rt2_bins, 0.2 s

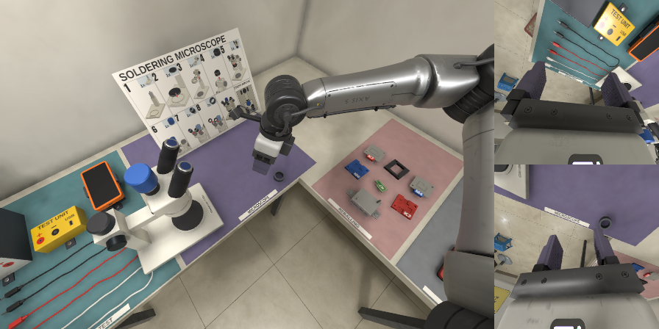R 449 -181 160, -3 17 -99, 67 -72 -15, 53. L 460 459 254, 0 0 -100, 56 -83 0, 94. Base. Camera 222 -28 575, 48 -22 -85, -42 -91 0

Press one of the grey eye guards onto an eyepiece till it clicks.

0 130 106 95 115 126 130 110 128 128 128 128 128 128 0 128 128 128
